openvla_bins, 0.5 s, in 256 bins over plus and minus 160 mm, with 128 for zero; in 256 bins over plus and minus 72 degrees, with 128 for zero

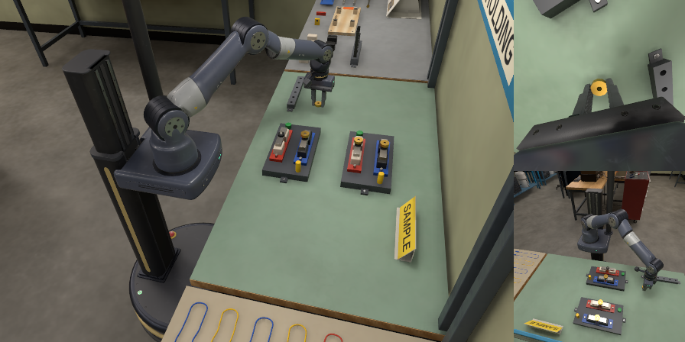R 249 -275 1647, 7 73 68, -92 -21 32, 27. Base. Camera 1816, -6 -74 -67

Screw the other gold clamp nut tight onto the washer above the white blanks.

86 136 59 123 77 80 43 128 128 128
